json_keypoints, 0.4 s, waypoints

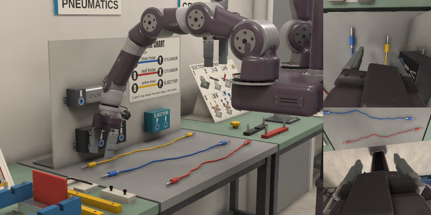R 284 -40 346, 0 0 -100, 0 -100 0, 94. L 572 204 57, 7 25 -97, 96 -28 0, 76. Base. Camera -421 1400 488, 53 -83 -18, -84 -54 0
{"right": {"points": [284.1, -40.1, 465.8, 284.0, 16.8, 345.8, 284.0, -97.2, 345.9]}, "left": {"points": [563.8, 175.0, 173.3, 618.1, 190.9, 57.1, 526.0, 218.0, 57.4]}, "base": [0.0, 0.0, 0.000]}

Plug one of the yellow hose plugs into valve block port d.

{"right": {"points": [284.2, -40.1, 465.7, 284.2, 16.8, 345.7, 284.1, -97.2, 345.8]}, "left": {"points": [578.2, 171.7, 142.0, 630.1, 196.2, 26.2, 534.8, 207.5, 25.6]}, "base": [-0.1, 0.1, 0.001]}
